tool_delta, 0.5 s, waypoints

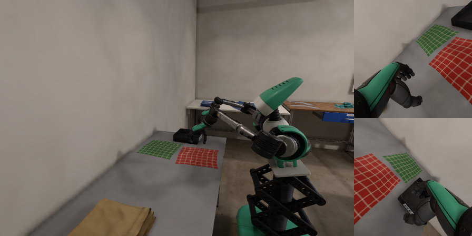R 240 479 1431, 0 100 -1, -100 0 7, 60, tips 15 9 124, 21 84 125, 4 84 125, -13 84 122, -28 87 110. L 126 449 999, 0 100 -2, 91 -1 -41, 60, tips 15 -9 124, 21 -84 125, 4 -84 125, -12 -85 122, -27 -87 109. Base. Camera 681, 0 29 96, 100 1 0

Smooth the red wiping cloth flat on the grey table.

R501501500500500500501t500500500i500500500m500500500r500500500l500499500 L499500500500500500501t500500500i500500500m500500500r500500500l500500500 B483457499
